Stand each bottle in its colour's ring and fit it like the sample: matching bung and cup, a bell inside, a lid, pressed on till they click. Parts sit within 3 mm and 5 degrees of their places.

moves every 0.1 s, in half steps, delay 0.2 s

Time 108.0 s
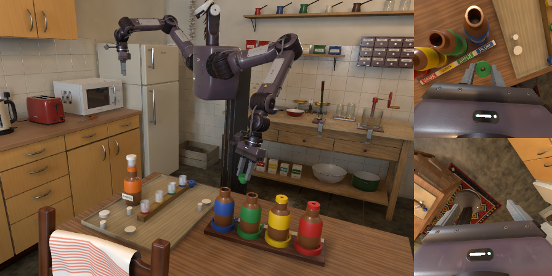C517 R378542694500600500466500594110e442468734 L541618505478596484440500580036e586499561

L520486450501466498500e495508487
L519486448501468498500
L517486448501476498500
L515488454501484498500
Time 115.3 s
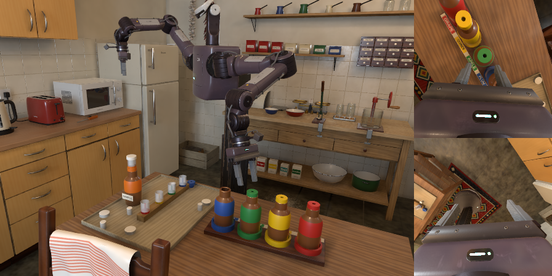C517 R378542694500600500466500594110e442468734 L541613484519593470416500446054e579515547

L457520575502534501500e509494511
L456520574503534502500e504494505
L456520574504534501500e500498500
L459522574503534499500e498498499
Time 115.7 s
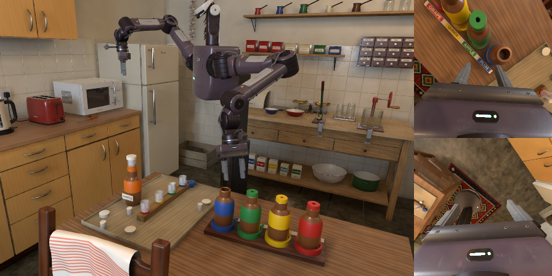C517 R378542694500600500466500594110e442468734 L530617500511594467405500468057e582514550

L457524572502534501500e493496493
L459524574503534502500e491498489
L459524574504536501500e485502483
L460526572503534499500e479504478
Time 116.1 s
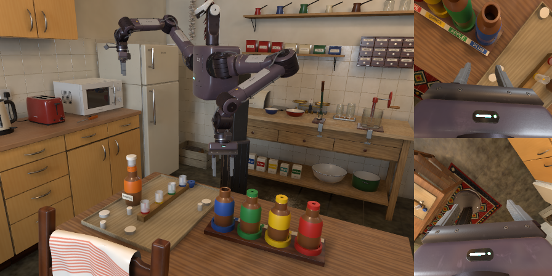C517 R378542694500600500466500594110e442468734 L520621516502595468400500494057e581514549

L458528571502534501500e473508472
L458530571503534499500e465514466
L460530572503534499500
L461530570503534499500
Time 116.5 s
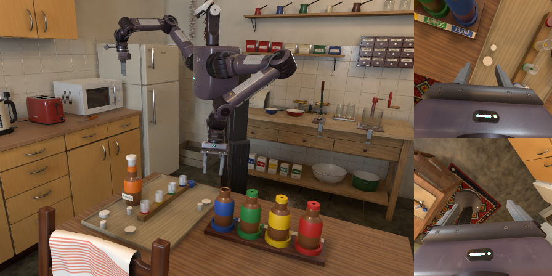C517 R378542694500600500466500594110e442468734 L511627532493595470402500521057e576515544

L463532571503536499500e428510450
L461534570503536499500e414516448
L461536570503532499500
L462536569503528499500
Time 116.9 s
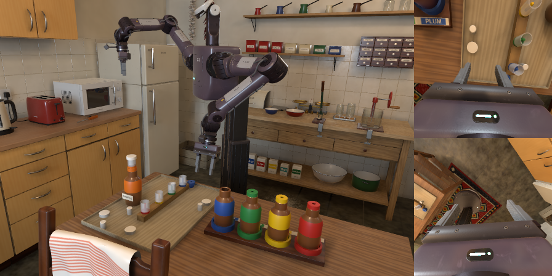C517 R378542694500600500466500594110e442468734 L500634549486596476413501550057e558519530

L466534566501524498500
L471530555500516500500
L478524543502508501500
L486516527502504501500
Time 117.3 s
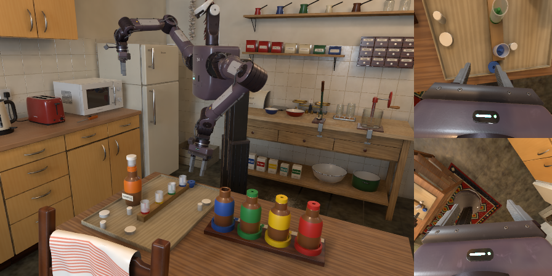C517 R378542694500600500466500594110e442468734 L492641562483596480424501565057e543527525

L494510515
L499506509
hold
hold
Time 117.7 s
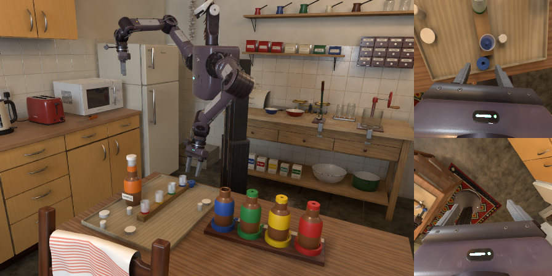C517 R378542694500600500466500594110e442468734 L488645569482597481427500569057e533533524

hold
hold
L501512498
L501524496
L499538494
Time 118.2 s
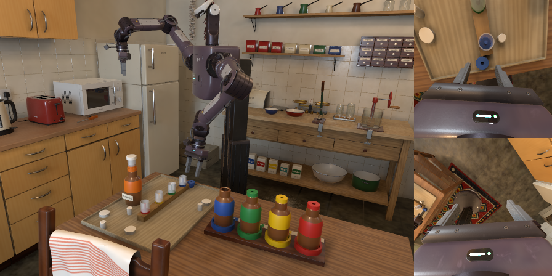C517 R378542694500600500466500594110e442468734 L488646569482597481427500569057e532534524

L497544493
L498538496
L500528500500500500472
L502518501
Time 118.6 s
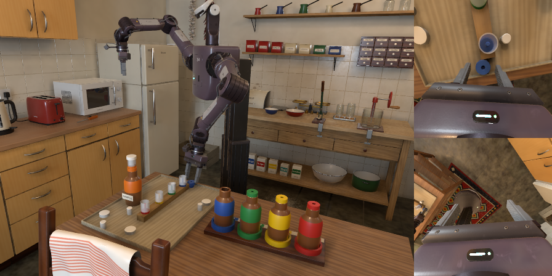C517 R378542694500600500466500594110e442468734 L487654568482597481427500569057e528538524

L503510502
hold
L503502499
hold
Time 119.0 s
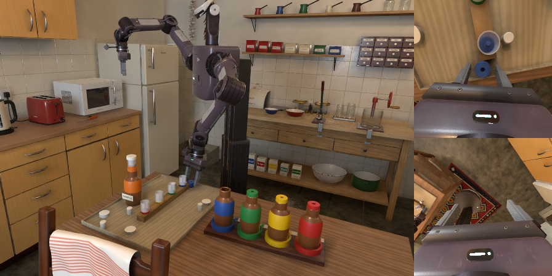C517 R378542694500600500466500594110e442468734 L487656568482597481427500569047e527539524

hold
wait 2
L502494501
L503480499
L507462493
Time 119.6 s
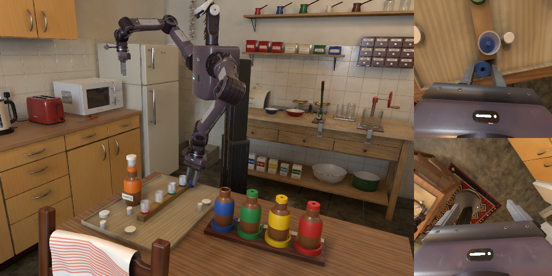C517 R378542694500600500466500594110e442468734 L487656568482597481427500569037e527539524

L513450482
L520446460499498502500
L532448440
L537452429499498502500
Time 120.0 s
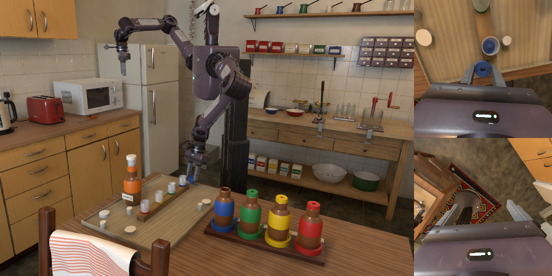C517 R378542694500600500466500594110e442468734 L488646565482597481427500568037e539530524

L539452423498498503500
L539452423496498502500
L539452423497496501500
L539454423499496502500
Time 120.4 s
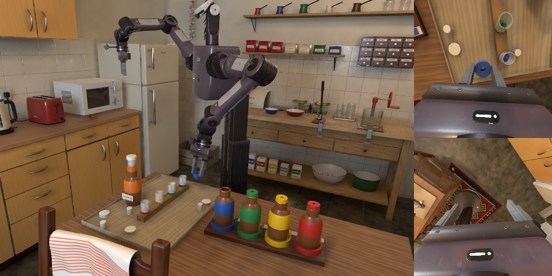C517 R378542694500600500466500594110e442468734 L497635548481596479426500567037e562515533

L539454423498496503500e561458559
L540454421e550466557
L540454421497498501500e541472550
L542458419497498501500e530476541
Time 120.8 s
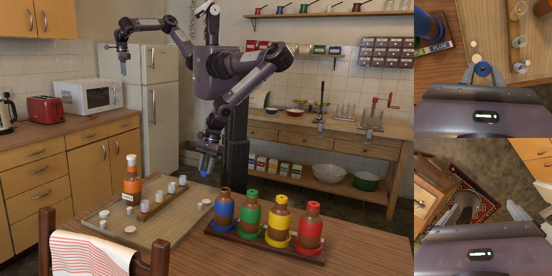C517 R378542694500600500466500594110e442468734 L504625533480596478424500565037e574507543

L541466416499496502500e518480530
L543474418505496496500e505490511
L544478419510498490500e491496492
L541484424512498489500e483500479
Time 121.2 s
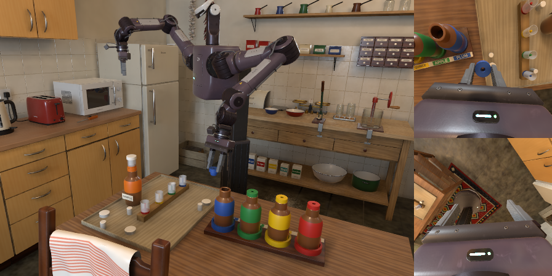C517 R378542694500600500466500594110e442468734 L513615514480595476423500564037e581501552

L538492434512498489500
L532496447508498491500
L525498461507498493500
L515498474
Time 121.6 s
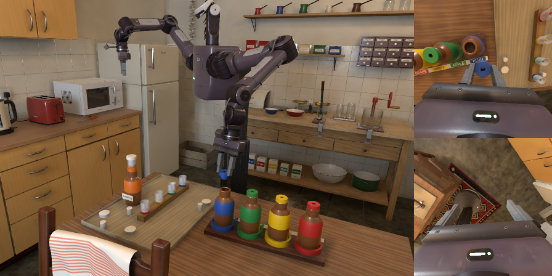C517 R378542694500600500466500594110e442468734 L523612497488598485422500563037e577501548

L510498485501500498500
L506500495
hold
hold
